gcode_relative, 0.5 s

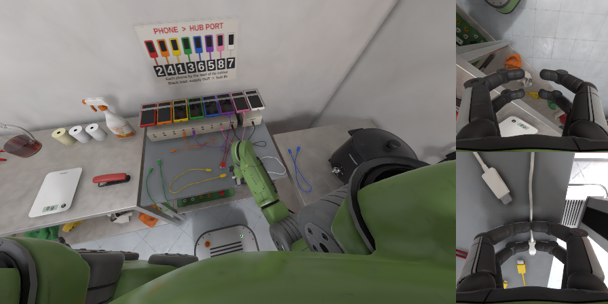R 387 -131 -4, 0 0 -100, -100 -4 0, 0, tips 18 -8 129, 18 6 129, -18 11 130, -18 -12 130. L 175 555 103, 0 0 -100, -71 71 0, 21, tips 18 18 131, 18 -18 130, -18 -19 130, -18 19 131. Base. Camera 98 -13 735, 52 -11 -85, -20 -98 0

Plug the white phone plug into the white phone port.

T1 G91 G1 X0.0 Y0.0 Z0.0 A0.0 B0.0 C0.0 S22.3
T1 M100 (thumb) 0.7 -9.7 3.2
T1 M100 (index) 0.0 9.6 3.6
T1 M100 (middle) 0.0 11.9 4.7
T1 M100 (ring) 0.0 -11.3 4.8
T2 G91 G1 X0.0 Y0.0 Z0.0 A0.0 B0.0 C0.0 S20.4
